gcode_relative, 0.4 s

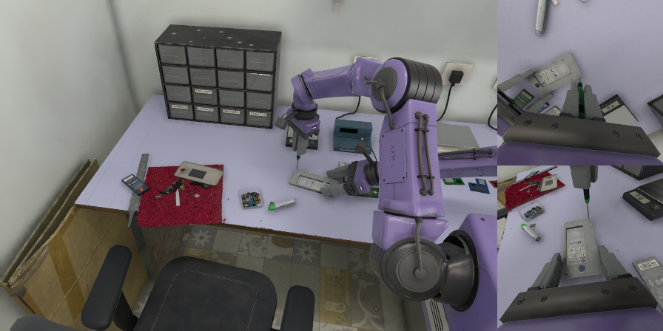R 487 331 20, 18 81 -56, 98 -22 0, 68. L 540 429 96, 0 0 -100, 78 63 0, 13. Camera -282 448 756, 73 12 -67, 16 -99 0

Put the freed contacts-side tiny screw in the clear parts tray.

T1 G91 G1 X0.0 Y0.0 Z0.0 A0.0 B0.0 C0.0 S59.2
T2 G91 G1 X0.0 Y-0.1 Z0.0 A0.3 B-0.5 C51.2 S0.1
